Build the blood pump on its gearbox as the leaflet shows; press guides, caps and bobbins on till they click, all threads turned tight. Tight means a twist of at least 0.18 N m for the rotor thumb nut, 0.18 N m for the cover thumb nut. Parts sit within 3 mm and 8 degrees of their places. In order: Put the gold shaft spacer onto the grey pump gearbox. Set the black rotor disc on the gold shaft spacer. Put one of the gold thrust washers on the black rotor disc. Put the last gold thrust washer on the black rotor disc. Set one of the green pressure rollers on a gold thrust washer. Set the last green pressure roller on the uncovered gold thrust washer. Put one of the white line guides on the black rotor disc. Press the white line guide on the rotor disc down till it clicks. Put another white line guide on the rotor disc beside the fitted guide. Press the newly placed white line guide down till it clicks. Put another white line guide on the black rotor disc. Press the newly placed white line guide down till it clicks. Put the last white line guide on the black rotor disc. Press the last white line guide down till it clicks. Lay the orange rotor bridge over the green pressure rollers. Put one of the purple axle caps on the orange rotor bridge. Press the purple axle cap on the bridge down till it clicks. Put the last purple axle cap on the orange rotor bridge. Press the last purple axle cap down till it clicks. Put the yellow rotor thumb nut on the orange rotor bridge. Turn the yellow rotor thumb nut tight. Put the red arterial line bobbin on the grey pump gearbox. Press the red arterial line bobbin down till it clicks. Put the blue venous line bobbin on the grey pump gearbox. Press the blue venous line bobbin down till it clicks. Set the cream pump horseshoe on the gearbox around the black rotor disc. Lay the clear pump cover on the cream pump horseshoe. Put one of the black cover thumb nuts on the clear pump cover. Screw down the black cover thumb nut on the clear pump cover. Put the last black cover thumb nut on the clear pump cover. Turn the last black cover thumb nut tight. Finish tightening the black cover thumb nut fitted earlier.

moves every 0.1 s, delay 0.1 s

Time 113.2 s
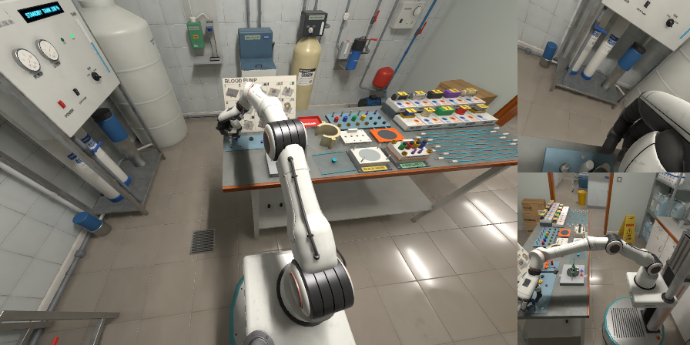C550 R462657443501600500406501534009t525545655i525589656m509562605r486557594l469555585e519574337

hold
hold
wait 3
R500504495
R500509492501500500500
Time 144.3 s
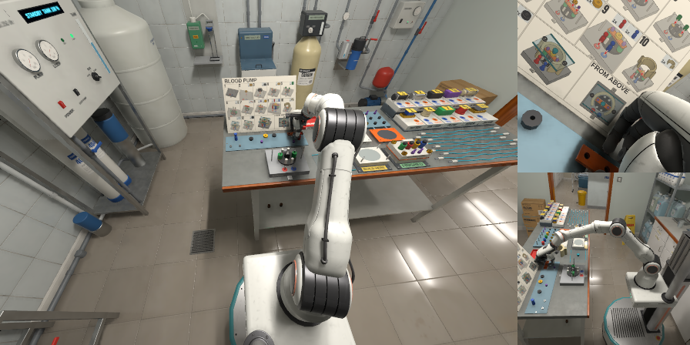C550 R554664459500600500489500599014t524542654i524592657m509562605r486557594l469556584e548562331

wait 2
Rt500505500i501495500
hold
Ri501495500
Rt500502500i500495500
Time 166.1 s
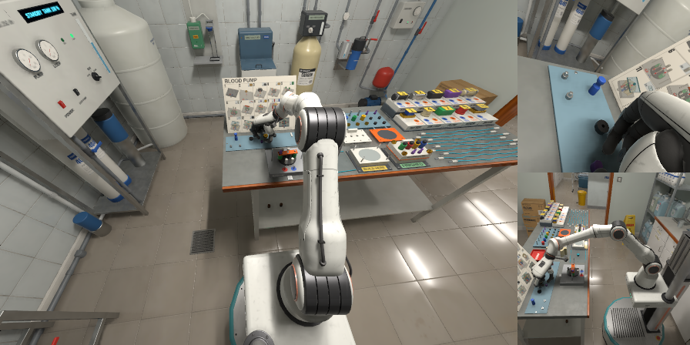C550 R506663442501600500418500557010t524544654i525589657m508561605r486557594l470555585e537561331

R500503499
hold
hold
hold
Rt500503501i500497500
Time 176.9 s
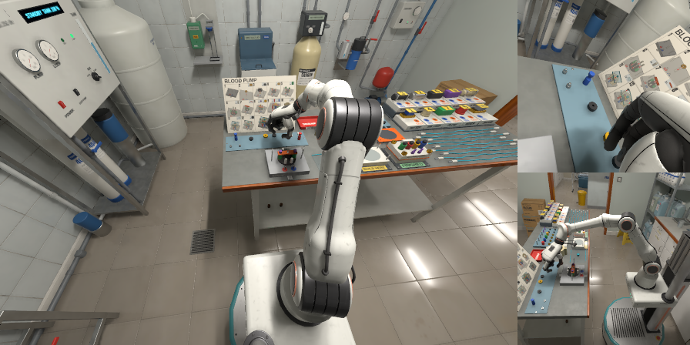C550 R527647435501600499421501561021t524536655i524596657m509562606r486557594l470556585e544551321

R476514540501502501500
R479515535501502500500
R483517527
R490518516
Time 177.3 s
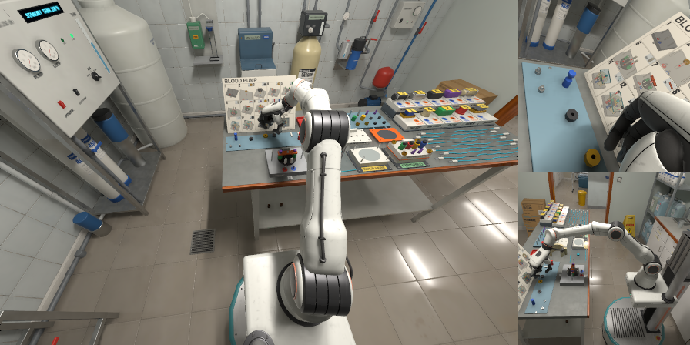C550 R516654453501600498423502563021t524536655i524596657m509562606r486557594l470556585e540569337

R496518508
R499511502502501501500
R500504500
hold
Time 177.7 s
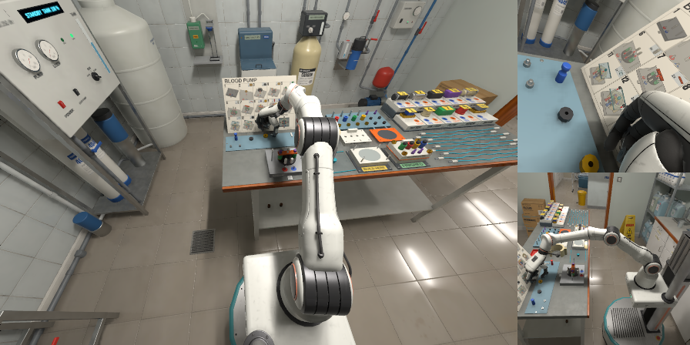C550 R513660456500600499423501564021t524537655i524596657m509562606r486557594l470556585e539572338

hold
R498504496
R496509494501500499500
R497510494
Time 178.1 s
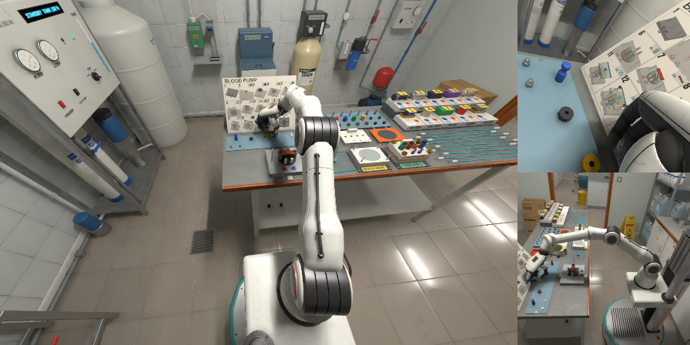C550 R513661456500600500423500564021t524537655i524596657m509562606r486557594l470556585e539572338

R498508496
R499507498
R500506499
R500503499
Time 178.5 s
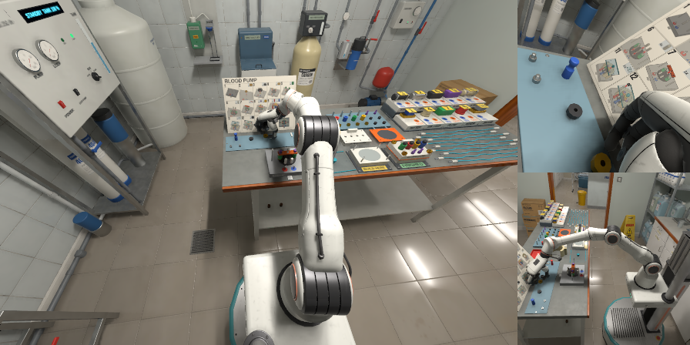C550 R512666455501600500423501564021t524537655i524596657m509562606r486557594l470556585e538571338

hold
hold
Rt501505500i501497500
Rt501507500i501495500
Ri501495500
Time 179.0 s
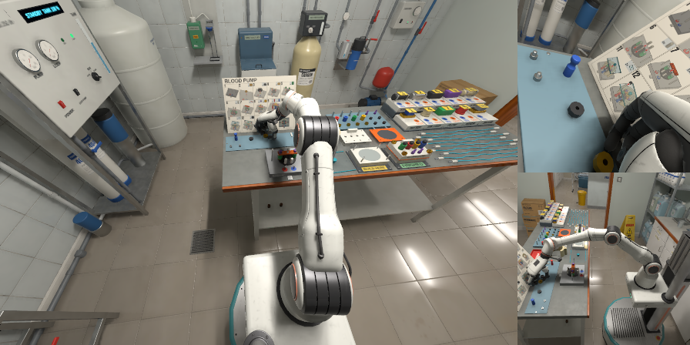C550 R512667455501600500423501564018t524539655i524595657m509562606r486557594l470556585e538571338

Rt500503500i500495500
Ri500495500
Rt499498499i500497499
Rt500504497i501493496m500500496r500500497l500500497
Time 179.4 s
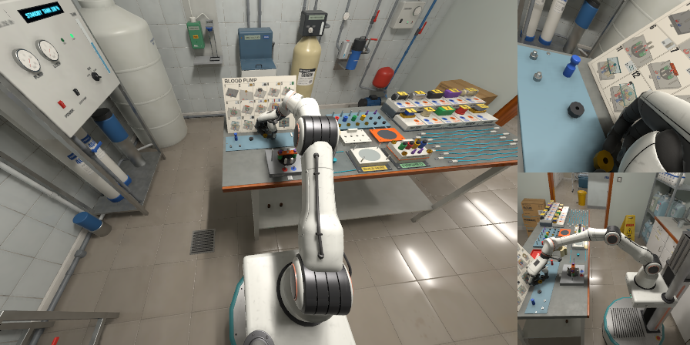C550 R512667455501600500423501564012t524543655i525590657m509562606r486557594l470556585e538571338

Rt501511495i502489494m500499495r500500496
Rt501513495i502488494r500500496l501500496
Rt502515495i502487495m500500495r500500496l501501496
Rm500500495r500500496
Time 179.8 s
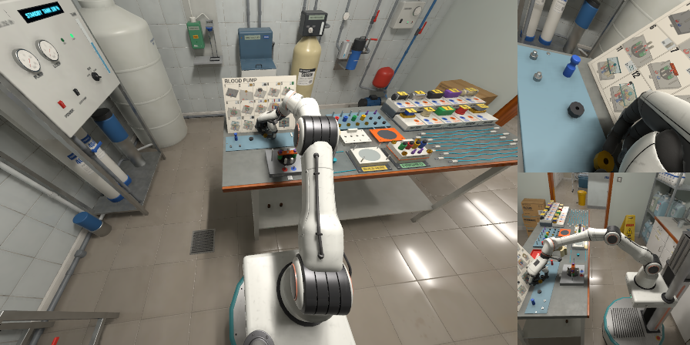C550 R512667455501600500423501564010t524543653i525588655m509561601r486557590l470556581e538571338

Rr500500496l501501497
Rm500500496r500501496l500501497
R501497499m500500496r500501496l500501497
R502487497
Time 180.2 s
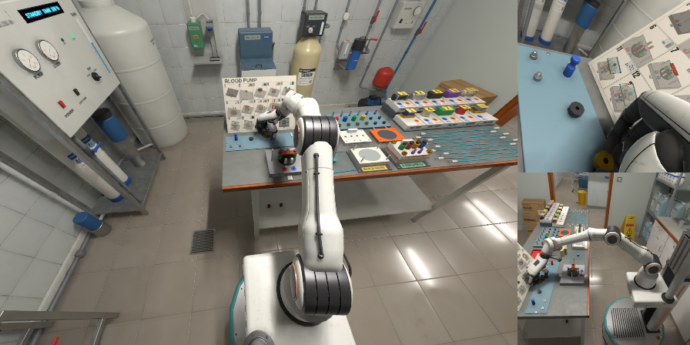C550 R512667455501600500423501564009t524544654i525588656m509561596r486557586l470557577e538571338

R503477493500501500500m500501496r499501496l500501497
R507475484500505500500
R512479474500510500500
R517482465500514500500m500502498r500502498l500501498
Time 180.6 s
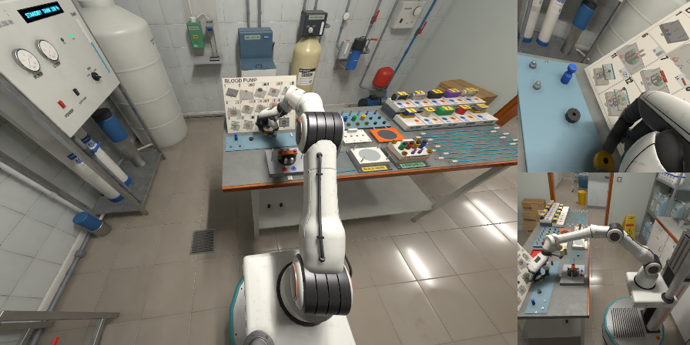C550 R514658450501600501427500568010t524544654i525588656m509563590r486558581l469559573e539560329

R520483459500516500500
R521484457499516500500
R521484457499516500500
R521484457499516500500
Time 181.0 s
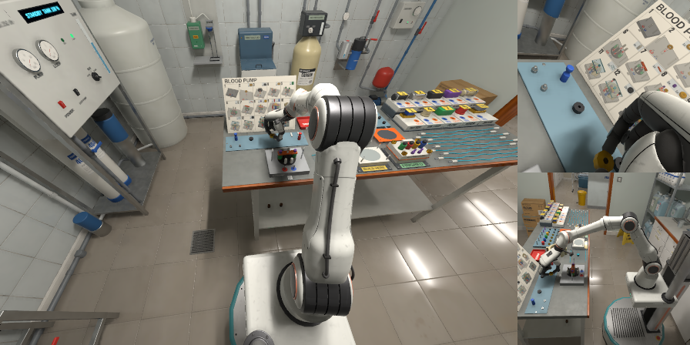C550 R522652435500600501443499582011t524544654i525588656m509564589r486560579l469559572e540546315

R520484456499516499500
R520484456498516499500
R520484458498515499500
R518487463499514499500
